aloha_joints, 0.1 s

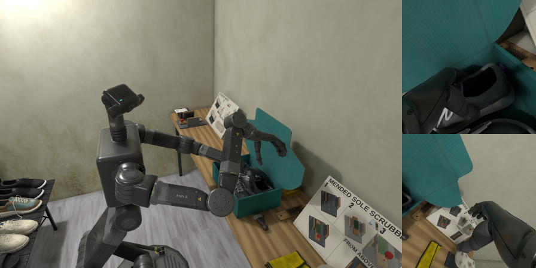R joints 80 28 -41 95 25 -109 16, 580 -248 1212, 20 -41 -89, 98 7 18, 82, tips 15 -2 125, 21 95 125, 4 95 125, -12 96 121, -28 95 107. L joints 68 -2 -76 47 24 -54 71, 676 -47 873, 18 -13 -98, -98 -11 -17, 73, tips 15 -4 125, 21 -95 126, 4 -90 125, -12 -93 122, -28 -99 105. Torso joints 323. Base. Camera 76 -922 1762, 26 84 -48, 95 -30 -2
[1.193, -0.039, -1.325, 0.817, 0.418, -0.946, 1.232, 0.76, 0.015, -0.004, 0.125, 0.021, -0.095, 0.126, 0.004, -0.090, 0.125, -0.012, -0.093, 0.122, -0.028, -0.099, 0.105, 1.405, 0.487, -0.708, 1.660, 0.438, -1.902, 0.286, 0.85, 0.015, -0.002, 0.125, 0.021, 0.095, 0.125, 0.004, 0.095, 0.125, -0.012, 0.096, 0.121, -0.028, 0.095, 0.107, 0.323, 0.000, 0.000, 0.000]

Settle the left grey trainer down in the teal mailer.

[1.191, -0.040, -1.327, 0.814, 0.412, -0.944, 1.238, 0.60, 0.018, -0.046, 0.118, 0.021, -0.076, 0.127, 0.005, -0.076, 0.123, -0.012, -0.086, 0.122, -0.028, -0.099, 0.105, 1.405, 0.487, -0.708, 1.659, 0.438, -1.901, 0.286, 0.86, 0.015, -0.002, 0.125, 0.021, 0.095, 0.125, 0.004, 0.095, 0.126, -0.012, 0.095, 0.122, -0.028, 0.097, 0.107, 0.323, 0.000, 0.000, 0.000]
